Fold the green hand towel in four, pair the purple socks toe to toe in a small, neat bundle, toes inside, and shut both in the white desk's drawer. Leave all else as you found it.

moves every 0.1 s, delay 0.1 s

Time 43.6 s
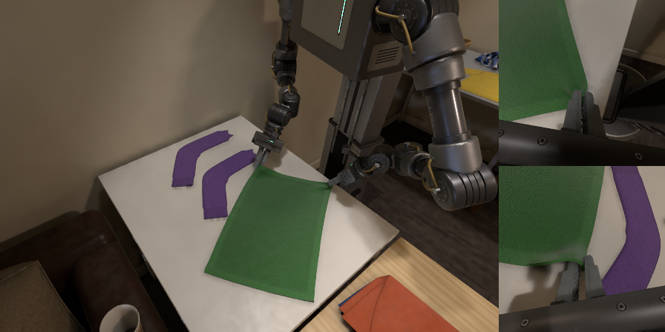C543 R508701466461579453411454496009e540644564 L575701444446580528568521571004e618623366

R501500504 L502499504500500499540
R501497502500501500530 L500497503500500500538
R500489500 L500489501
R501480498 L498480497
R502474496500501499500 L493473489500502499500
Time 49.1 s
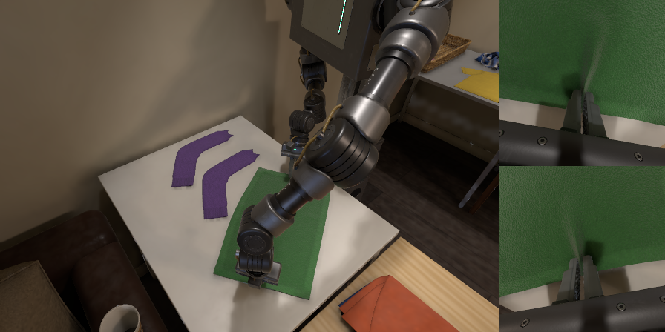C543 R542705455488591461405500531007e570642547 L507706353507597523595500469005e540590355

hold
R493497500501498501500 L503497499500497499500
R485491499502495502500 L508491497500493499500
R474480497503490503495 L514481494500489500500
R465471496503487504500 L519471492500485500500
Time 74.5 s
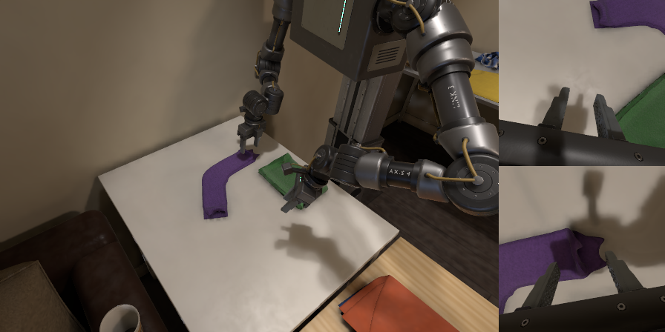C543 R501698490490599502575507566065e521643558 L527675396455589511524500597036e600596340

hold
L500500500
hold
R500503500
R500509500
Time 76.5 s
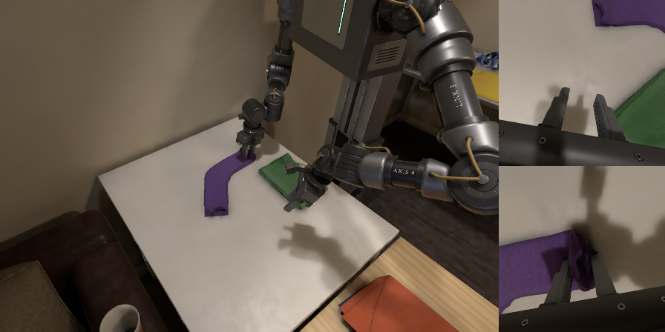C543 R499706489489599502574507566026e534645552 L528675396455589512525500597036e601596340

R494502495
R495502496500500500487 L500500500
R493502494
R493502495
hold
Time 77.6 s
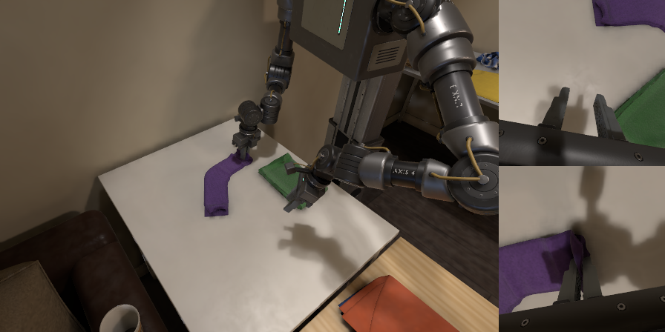C543 R495706485489599501574507566005e533646548 L528675396455589512525500597036e601596340

R496486493498495500500
R494473487496491500500
R492464482496488500500
R490463477497486503500
R489468473499485506500
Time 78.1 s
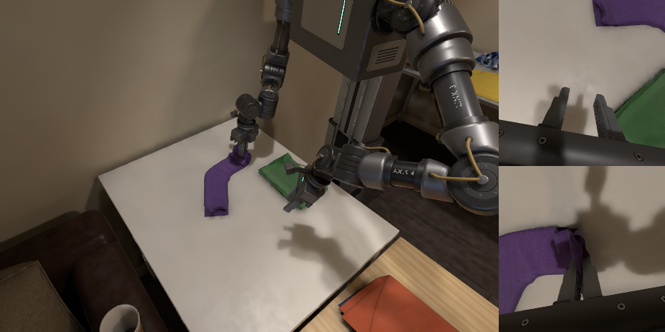C543 R493696481489599496567511574005e525645549 L528675396455589512525500597036e601596340

R487475470501486508500
R487481468503487510500
R486485467504486512500
R486487467504486512500
R486492466503486512500
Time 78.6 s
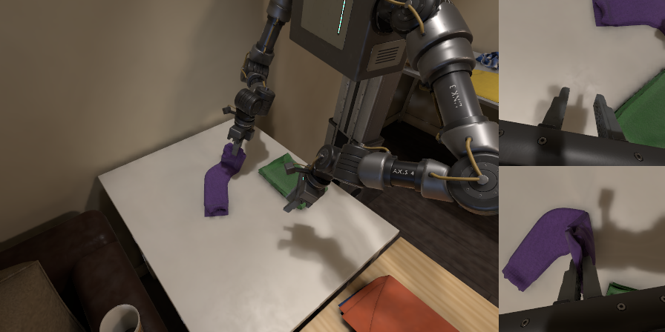C543 R486684465475597495544516588005e505639541 L528675396455589512525500597036e601596340

R486499465502486511500
R485507464501485511500
R485512464501485511500
R485516464501485511500
R486517466501486509500
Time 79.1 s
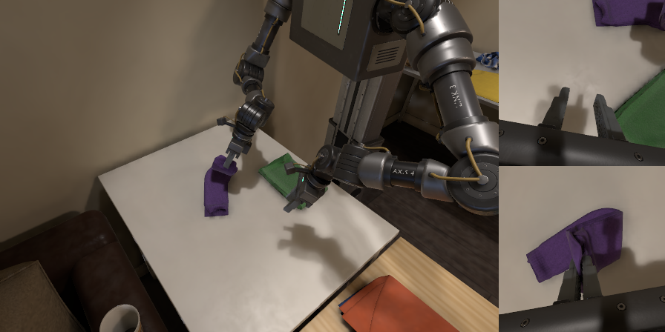C543 R479685447457590490517518597005e501636527 L528675396455589512525500597036e601596340

R488521471501487507500
R490524476502489505500
R492526481502492503500
R494525485502494501511
R497519490501495500500
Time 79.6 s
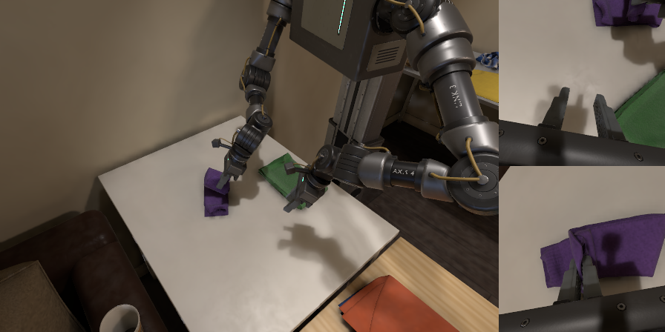C543 R472696433450585484495515599005e507636516 L528675396455589512525500597036e601596340

R498511493501497500530
R499502495
R499495497501501499516
R500485502503503497500
R499477507504506495506
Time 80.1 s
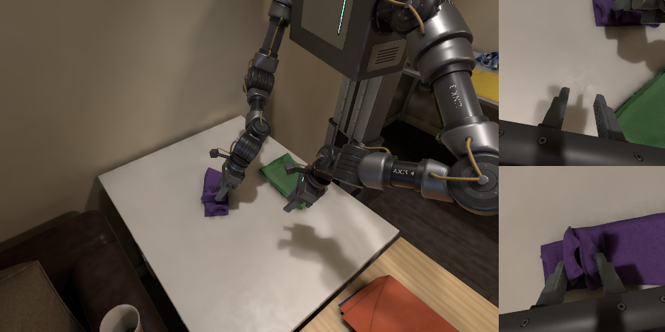C543 R471700429451586485492513599040e509635511 L528675396455589512525500597036e601596340

R496478518504510493500
R494484529504513492508
R492494539502516492500
R492502544500517493509
R492506545499517494500
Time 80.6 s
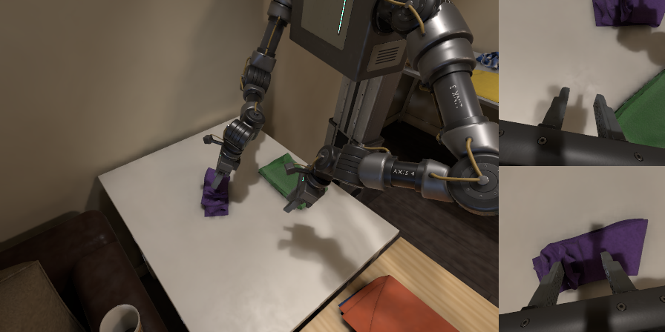C543 R469692442461592499514507599061e507637518 L528675396455589512525500597036e601596340

R492505541499516495500
R494504531500512496500
R496503521500508497500
R498502510
hold
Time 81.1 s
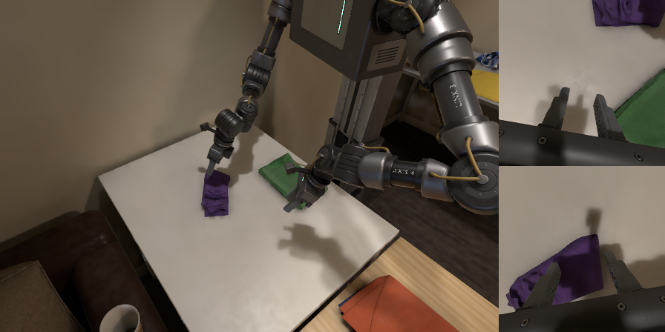C543 R466694458468595505535507594063e508639527 L528675396455589512525500597036e601596340

hold
hold
hold
R502509499500503500500
R505518497500505500500
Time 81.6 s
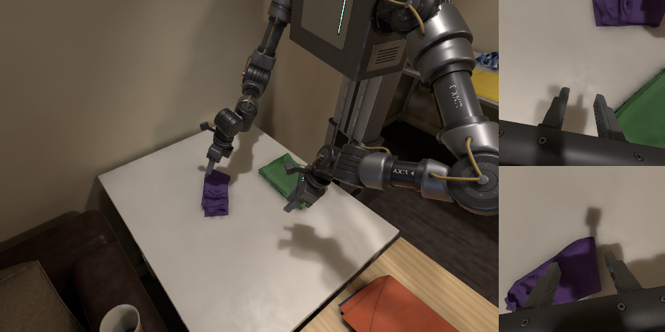C543 R466695458468595505537507593063e508639527 L528675396455589512525500597036e601596340

R507524496500506500500
R506523496500505500500
R504518497500503500500
R502512499
R501506501
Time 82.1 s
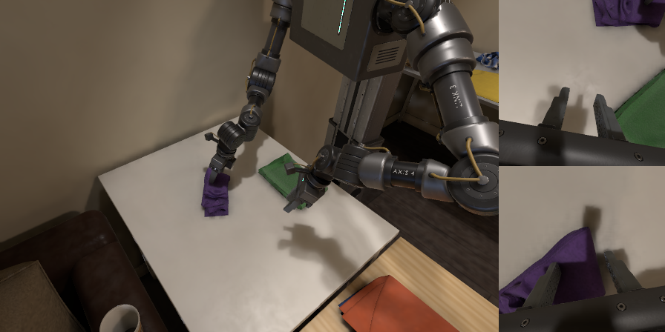C543 R468705457469595508543507590063e514640521 L528675396455589512525500597036e601596340

hold
hold
hold
hold
R500502501501500499489
R500502500
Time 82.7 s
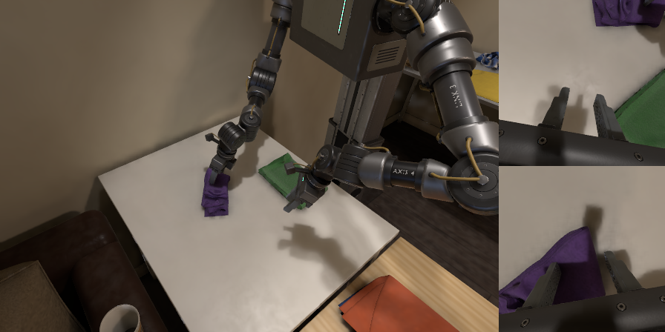C543 R468705457469595507543508590063e514640521 L528675396455589512525500597036e601596340

R499502498501499499476
R498503497
R498503497501500500490
R498503496501500500490
R498503496501500499490
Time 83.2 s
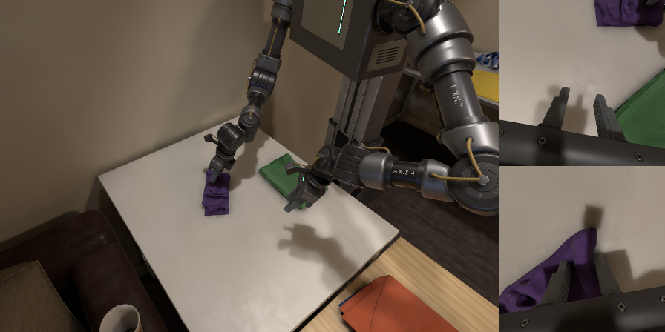C543 R468705455469595507543508590033e514639520 L528675396455589512525500597036e601596340

R497503496501500499490
R497504495501500499490
R496503493501499500490
R497503494501499500493
R498504497500499500494
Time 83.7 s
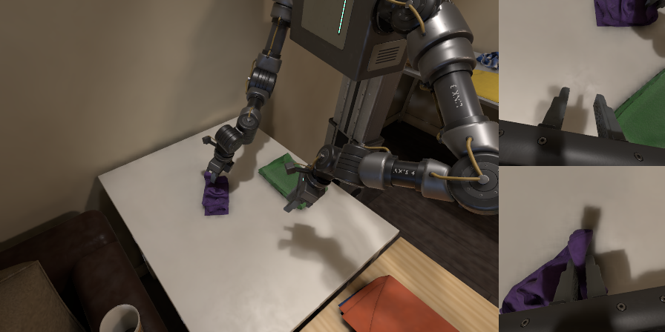C543 R466705452469595507543507590012e513638516 L528675396455589512525500597036e601596340

R498504500500500499495
R499504501
hold
hold
hold
hold
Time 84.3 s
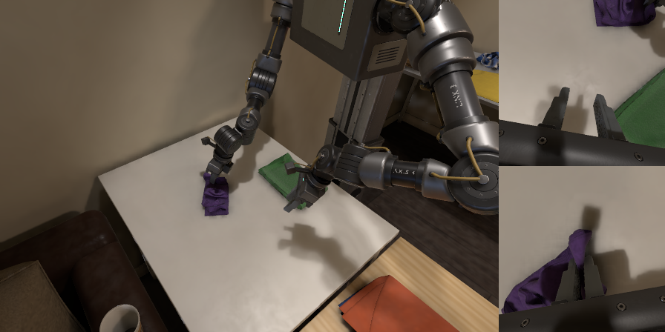C543 R466705451469595507543507590008e513638515 L528675396455589512525500597036e601596340

hold
hold
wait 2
R500495498500497499500
R500487496500494499500
R501477491500490499500
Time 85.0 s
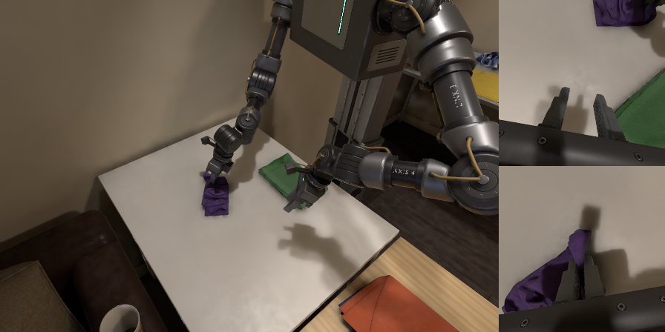C543 R466703450470595506540507592008e513638515 L528675396455589512525500597036e601596340

R502469487500487499500
R504470480500485502500
R504476476499484505500
R505484474499483507500
R504488472499483508500
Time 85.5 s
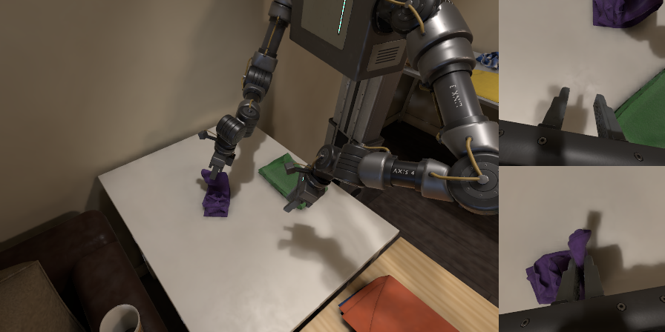C543 R468690441465594498517508598008e509636516 L528675396455589512525500597036e601596340

R505494472498483508500
R505499473497483507500
R505504475496483506500
R505508475496483506500
R505512477496483506500
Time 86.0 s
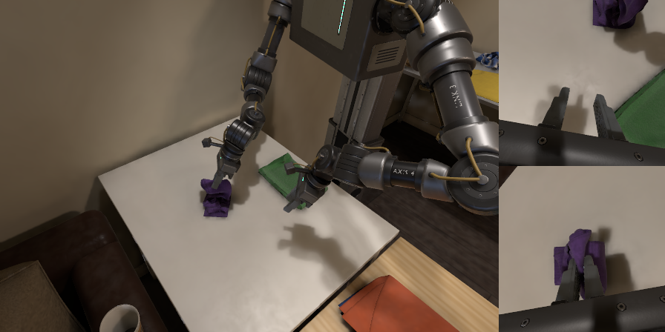C543 R470689428456588483487512598008e508635512 L528675396455589512525500597036e601596340

R504515478496483506500
R503519482495484505500
R503520486495486504510
R502516491496490502509
R502510495498493501528
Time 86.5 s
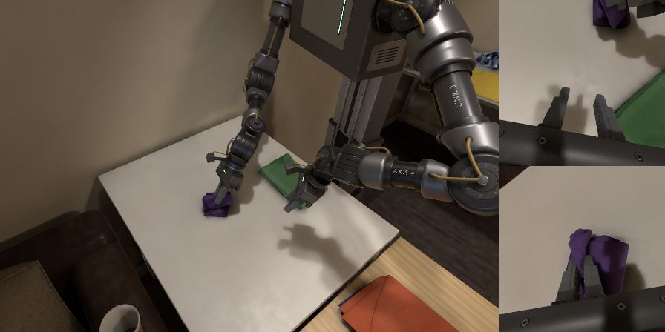C543 R472699418456582464459517590017e510636511 L528675396455589512525500597036e601596340

R501502497
R500495499500499500540
R500485501500500500533
R499479504502502500540
R499479508505504499500e491497501
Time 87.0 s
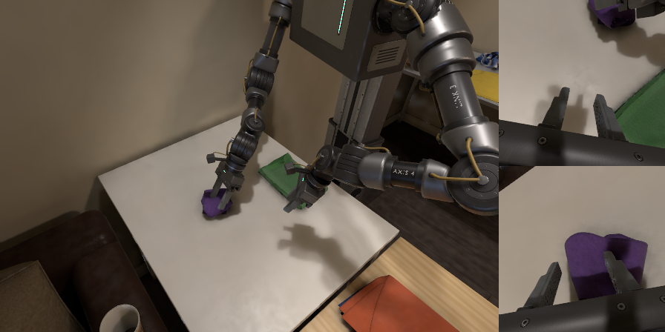C543 R472694417456582463457516589076e509636513 L528675396455589512525500597036e601596340

R499484510508507499529
R498492512510509499500
R499499512511509499509
R499502511510508499500
R500501507507505499500
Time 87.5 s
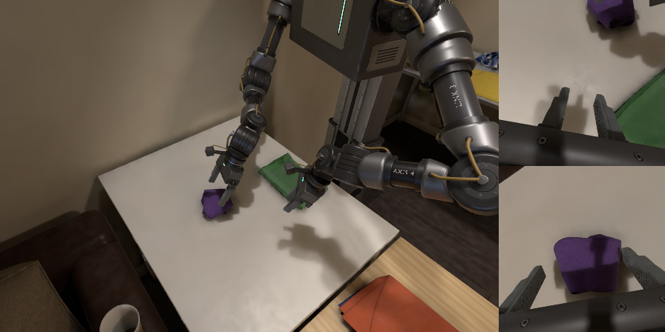C543 R471691423454587482468503595110e507633510 L528675396455589512525500597036e601596340

R500500504
R499500502501501500500
hold
hold
hold
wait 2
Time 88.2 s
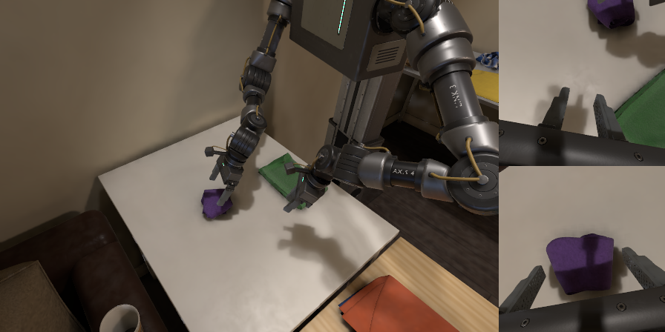C543 R471691424454588487472499596110e506632507 L528675396455589512525500597036e601596340

hold
Re496499501
hold
R500504500e495498501
R501513500e499499500
R501521501
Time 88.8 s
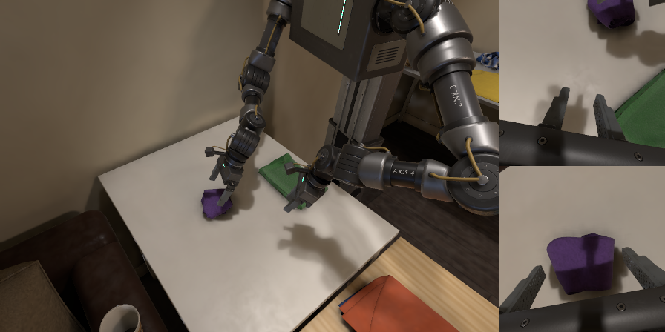C543 R471691424454588487472499596110e505632507 L528675396455589512525500597036e601596340

R502526501500499499500
R503526500
R502523499
R501518500
R500513500
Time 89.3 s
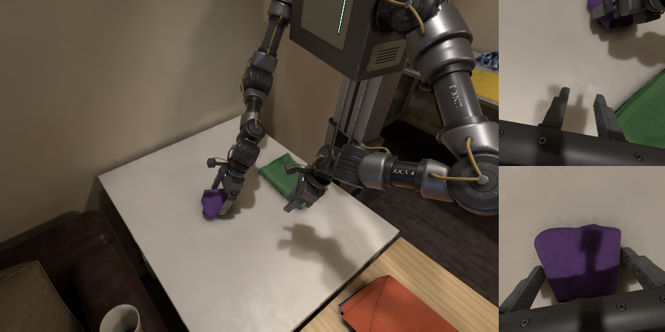C543 R472703424455588487471500596110e508632504 L528675396455589512525500597036e601596340

R501507500
R500504501e497499500
Re497499500
R500504501
hold
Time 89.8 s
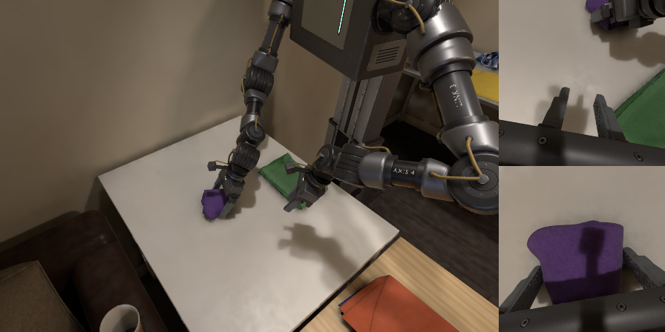C543 R472706424455588486471500596110e508632504 L528675396455589512525500597036e601596340

hold
hold
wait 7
R500504501500499500490
R500503501500499500490
R500502501501499500490
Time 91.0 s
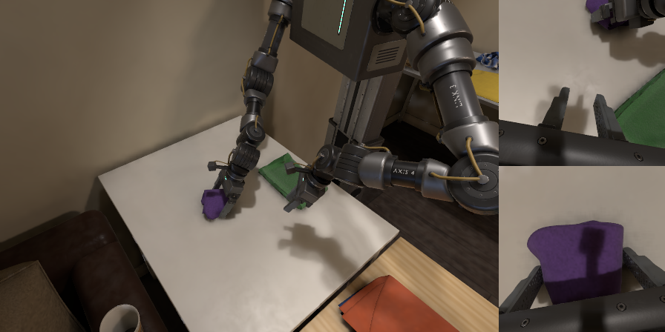C543 R472706424454588486471500596110e508632504 L528675396455589512525500597036e601596340

R500501501501500499490
R500501501501500499490
R500502501500500500490
R499502501500499500490
R499501502501500500490
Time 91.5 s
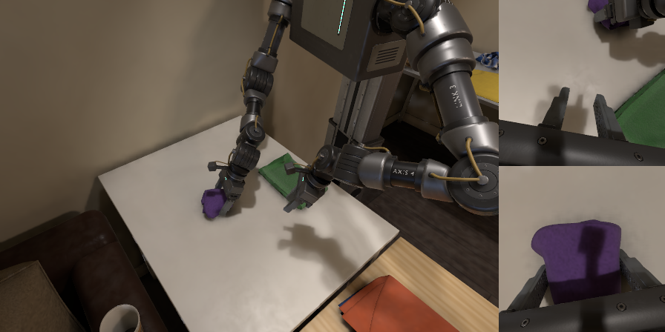C543 R472706423455588486470500596090e508632504 L528675396455589512525500597036e601596340

R499501502501501500490
R498502501500500500490
R498502501500499500490
R498502501500500500490
R499502501500500500490
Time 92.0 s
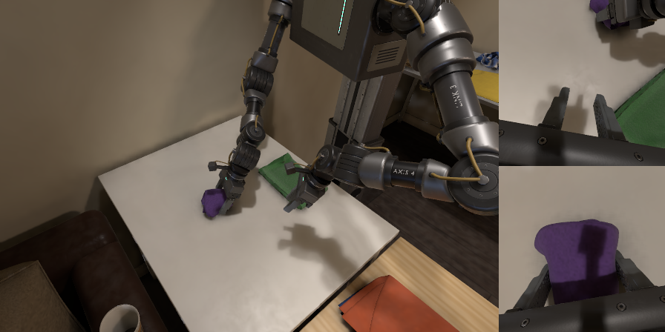C543 R472706424455588485470500595074e508632504 L528675396455589512525500597036e601596340

R499502501500500500490
R499502500500500500490
R499502500500500500490
R499502500500500500490
R499502500500500500490
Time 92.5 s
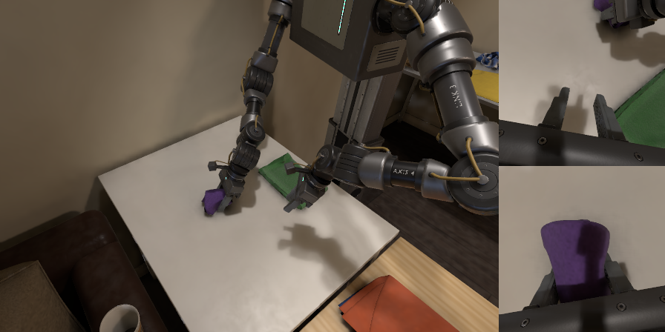C543 R472706424455588485470500595051e508632504 L528675396455589512525500597036e601596340

R499502500501500500490
R499502500501500500490
R499502501500500500490
R499502501500500500490
R499502502500500500490
